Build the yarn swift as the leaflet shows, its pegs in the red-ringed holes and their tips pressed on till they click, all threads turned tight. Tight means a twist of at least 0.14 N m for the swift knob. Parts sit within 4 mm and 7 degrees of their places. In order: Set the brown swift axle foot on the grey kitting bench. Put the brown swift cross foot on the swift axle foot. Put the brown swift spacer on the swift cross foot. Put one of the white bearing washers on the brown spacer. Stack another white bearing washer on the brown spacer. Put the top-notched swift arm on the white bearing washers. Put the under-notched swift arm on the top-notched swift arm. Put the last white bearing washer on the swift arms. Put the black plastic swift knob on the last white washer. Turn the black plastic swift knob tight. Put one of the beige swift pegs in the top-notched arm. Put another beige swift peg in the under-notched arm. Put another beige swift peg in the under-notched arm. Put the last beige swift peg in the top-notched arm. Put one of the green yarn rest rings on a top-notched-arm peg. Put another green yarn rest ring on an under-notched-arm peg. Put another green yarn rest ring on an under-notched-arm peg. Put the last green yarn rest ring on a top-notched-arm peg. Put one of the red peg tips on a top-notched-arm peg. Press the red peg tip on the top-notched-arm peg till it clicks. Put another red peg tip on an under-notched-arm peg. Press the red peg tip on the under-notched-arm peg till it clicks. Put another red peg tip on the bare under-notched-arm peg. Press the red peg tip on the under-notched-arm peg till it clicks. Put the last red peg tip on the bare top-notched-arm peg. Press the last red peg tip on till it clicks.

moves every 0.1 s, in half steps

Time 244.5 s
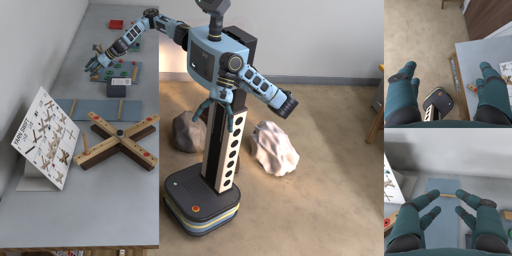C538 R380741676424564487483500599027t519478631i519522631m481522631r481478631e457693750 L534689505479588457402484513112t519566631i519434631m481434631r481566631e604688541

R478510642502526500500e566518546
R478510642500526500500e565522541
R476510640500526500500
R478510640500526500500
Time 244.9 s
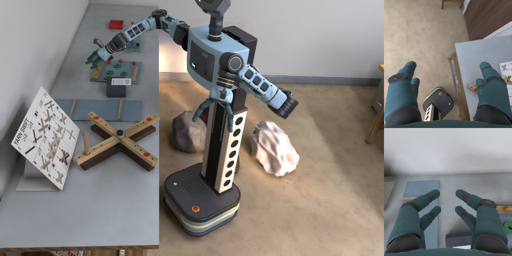C538 R376743700423564498497500600027t519478631i519522631m481522631r481478631e468696757 L534689505479588457402484513112t519566631i519434631m481434631r481566631e604688541

R478510640500524500500
R478510642500524500500
R478510642500526500500e540512516
R478510642500526500500e532510512
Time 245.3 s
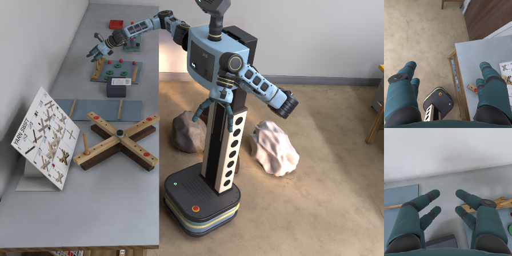C538 R372745723424564508511500599027t519478631i519522631m481522631r481478631e476698761 L534689505479588457402484513112t519566631i519434631m481434631r481566631e604688541

R478510640500526500500e525508509
R476508640502526500500e515504505
R478510640502526500500e506504501
R479514637502524502500
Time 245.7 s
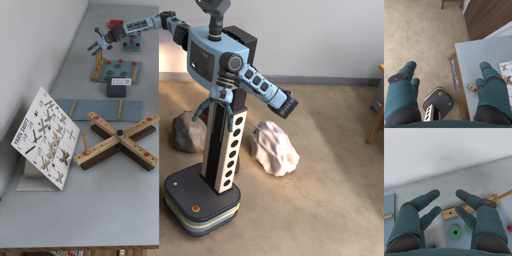C538 R367747747426565519525500597027t519478631i519522631m481522631r481478631e479699762 L534689505479588456402484513112t519566631i519434631m481434631r481566631e604688541

R481520627500522502500
R487532595500518502500
R492542560
R497534528502506500500
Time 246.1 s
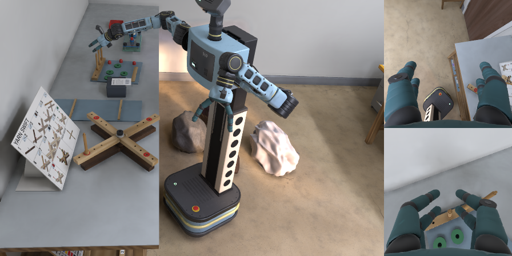C538 R365752764428564527535501594027t519478631i519522631m481522631r481478631e478699761 L534689505479588456402484513112t519566631i519434631m481434631r481566631e604687541

hold
hold
hold
hold
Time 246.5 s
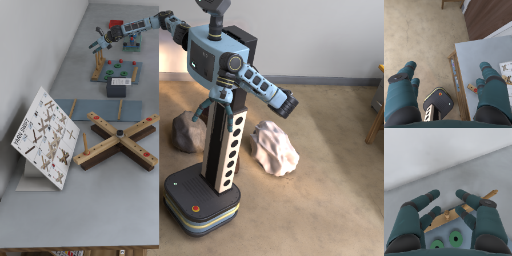C538 R364754766429564528536500593027t519478631i519522631m481522631r481478631e477698761 L534689505479588456402484513112t519566631i519434631m481434631r481566631e604687541

hold
hold
R503500496
hold
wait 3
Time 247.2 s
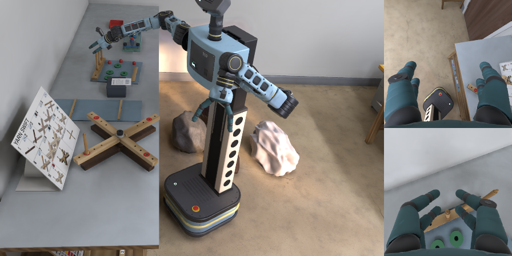C538 R365755765429564528536500593027t519478631i519522631m481522631r481478631e477698761 L534689505479588456402484513112t519566631i519434631m481434631r481566631e604687541

R502516498
R500532498
R500544498
R502544500
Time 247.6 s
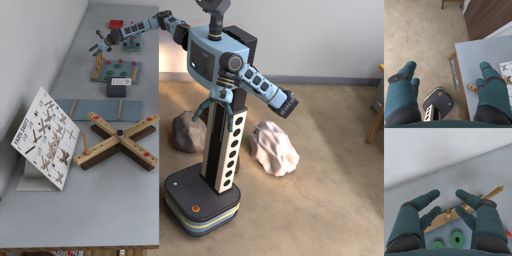C538 R364760765429564528537500593027t519478631i519522631m481522631r481478631e475698760 L534689505479588456402484513112t519566631i519434631m481434631r481566631e604687541

R504536501e491506496
R504524501t500505500i500495500m500495500r500505500
R502514500
R502508500t500505500i500495500m500495500r500505500
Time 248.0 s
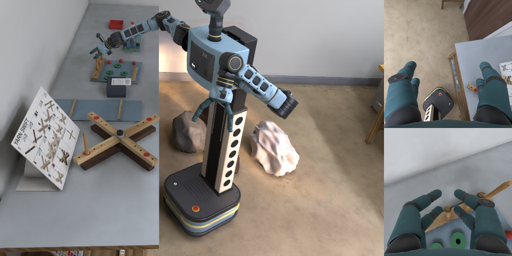C538 R364764765429564528536500593020t519482631i519518631m481518631r481482631e474699760 L534689505479588456402484513112t519566631i519434631m481434631r481566631e604688541

R502506500t500505500i500495500m500495500r500505500
Rt500505500i500495500m500495500r500505500
Rt500505500i500495500m500495500r500505500
Rt500505500i500495500m500495500r500505500
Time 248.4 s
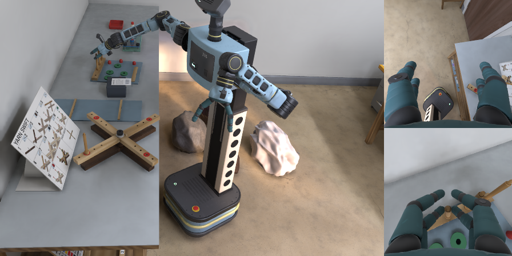C538 R364765765429564528536500593009t519487631i519513631m481514631r481486631e473699760 L533689505479588456402484513112t519566631i519434631m481434631r481566631e604688541

Rt500505500i500495500m500495500r500505500
Rt500505500i500495500m500500499r500500499
Rt500505500i500495500m500500499r500500499
Rt500505500i500495500r500500499
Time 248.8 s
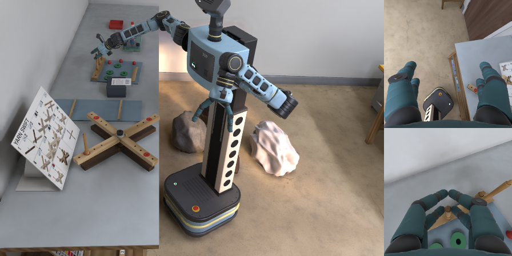C538 R364765765429564528536500593000t519493631i519508631m481514631r481486631e473699760 L534689505479588456402484513112t519566631i519434631m481434631r481566631e604688541

Rt500502498i500497498m500494498r500506498
Rt500504497i500492496m500489496r500511496
R502492500t500501498i500496497m500493498r500507498
R504480501
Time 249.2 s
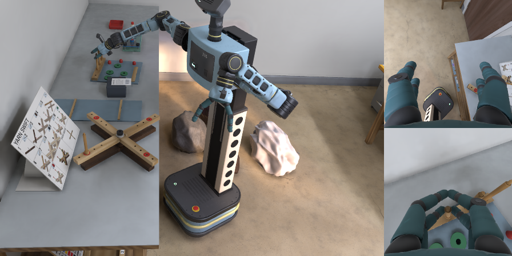C538 R364764765429564528536500593000t519494630i519506630m481512631r481488631e473699760 L533689505479588456402484513112t519566631i519434631m481434631r481566631e604688541

R504464499
R502444498
R505428485
R509418463
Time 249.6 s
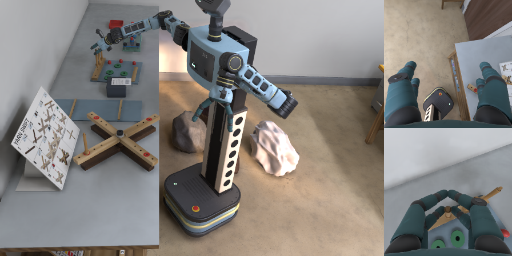C538 R365755764429564528536500593000t519493630i519507630m481512631r481488631e476698761 L533689505479588456402484513112t519566631i519434631m481434631r481566631e604688541

R518426432500498500500i500497499e515506505
R524448401
R528466377
R531480365500498500500
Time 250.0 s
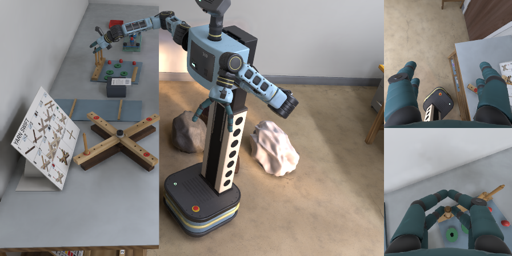C538 R368747750429564528536500593000t519493630i519507630m481512631r481488631e478699761 L534689505480588456402484513112t519566631i519434631m481434631r481566631e604688541

R532484360
R532486358498496500500e462494484
R534486360e453494479
R534488360
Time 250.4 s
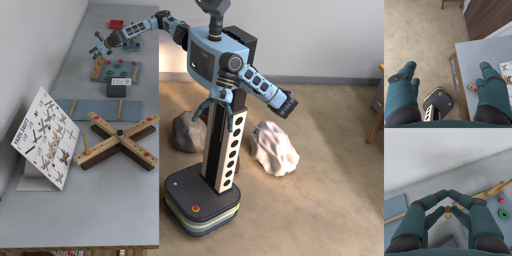C538 R373744724428564526534500594000t519493630i519507630m481512631r481488631e472698759 L534689505480588456402484513112t519566631i519434631m481434631r481566631e604688541

R534486360500498500500
R532488360500496500500
R532486360
R533486362
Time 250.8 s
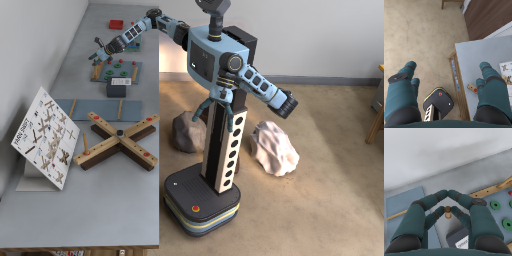C538 R378742701428564525533500594000t519493630i519507630m481512631r481488631e460694752 L534689505479588456402484513112t519566631i519434631m481434631r481566631e604688541

R533486362
R533486362500498500500e420468411
R533486362500496500500e423468397
R532486361e430464390
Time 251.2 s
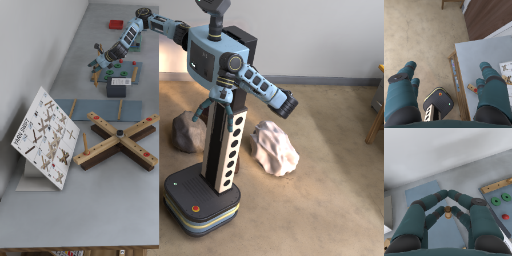C538 R383740677427564525532500595000t519493630i519507630m481512631r481488631e446689738 L534689505479588456402484513112t519566631i519434631m481434631r481566631e604688541

R532486361e437472384
R532484361498496500500e447476375
R533486362
R533486362
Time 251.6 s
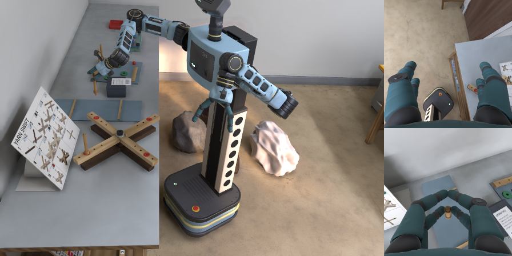C538 R388738654427564524531500595000t519493630i519507630m481512631r481488631e437685718 L534689505479588456402484513112t519566631i519434631m481434631r481566631e604688541

R533486362
R533486362500496500500
R533488364
R532492368
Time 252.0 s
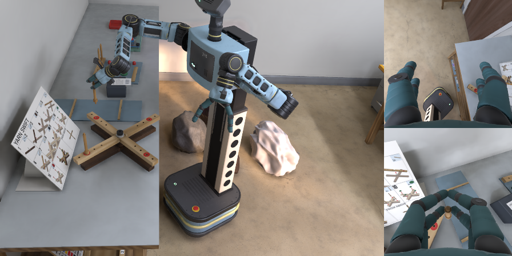C538 R393736631427564523530499596000t519493630i519507630m481512631r481488631e434684696 L534689505479588456402484513112t519566631i519434631m481434631r481566631e604688541

R528506389498496500500
R521526425
R512534462
R505526487
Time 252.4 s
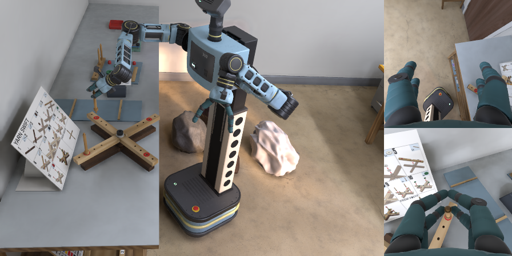C538 R396740618427564522528500596000t519493630i519507630m481512631r481488631e435686681 L534689505479588457402484513112t519566631i519434631m481434631r481566631e604688541

hold
hold
hold
hold
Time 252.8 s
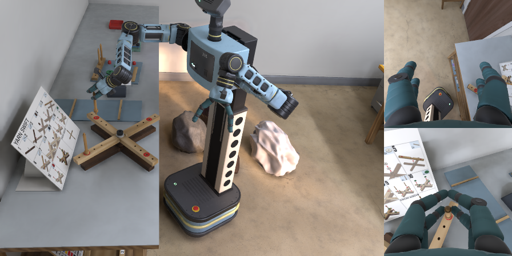C538 R396741617427564522528500596000t519493630i519507630m481512631r481488631e435687680 L534689505479588457402484513112t519566631i519434631m481434631r481566631e604688541

hold
hold
R498500508
hold
hold
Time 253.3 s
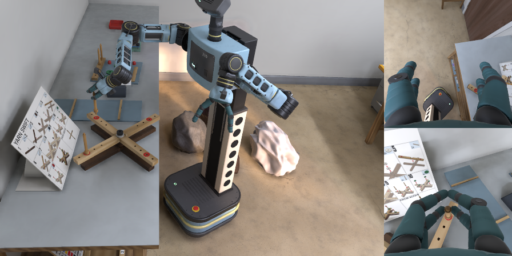C538 R396741618427564521528500596000t519493630i519507630m481512631r481488631e435687681 L534689505479588457402484513112t519566631i519434631m481434631r481566631e604688541

hold
hold
R499512504
R497524505498500500500
R497530505
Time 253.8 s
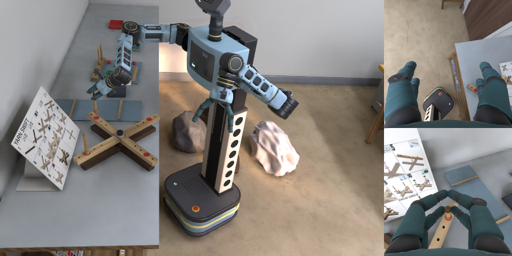C538 R396742618427565521528500596000t519493630i519507630m481512631r481488631e435688681 L534689505479588457402484513112t519566631i519434631m481434631r481566631e604688541

R497528505
R499526504
R502526502
R502528502
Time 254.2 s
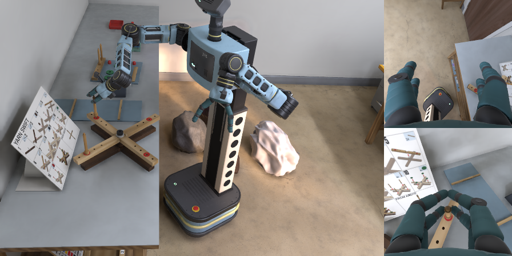C538 R395747618427565521528501596000t519493630i519507630m481512631r481488631e435690680 L534689505479588457402484513112t519566631i519434631m481434631r481566631e604688541

R501528504
R501520504
hold
hold
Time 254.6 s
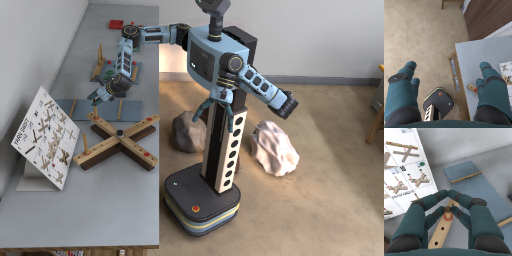C538 R395751618427565521528501596000t519493630i519507630m481512631r481488631e435692680 L534689505479588457402484513112t519566631i519434631m481434631r481566631e604688541

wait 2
Rt500501500i500499499m500495498r500505498
Rt500495500i500505500m500500499r500500499
Rt500488501i500512501m500506500r500494500
Rt500486501i500513501m500508500r500492500
